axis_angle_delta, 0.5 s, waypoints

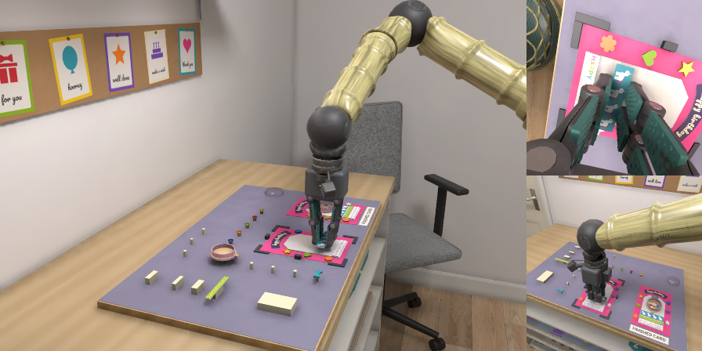R 607 37 49, 0 0 -100, 100 -2 0, 18. Camera 396 978 498, 33 -89 -31, -94 -35 -1

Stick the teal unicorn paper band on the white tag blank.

position: -0.1 -0.1 -1.0; rotation: -0.60 0.80 -0.10 0.3; gripper: 1.5
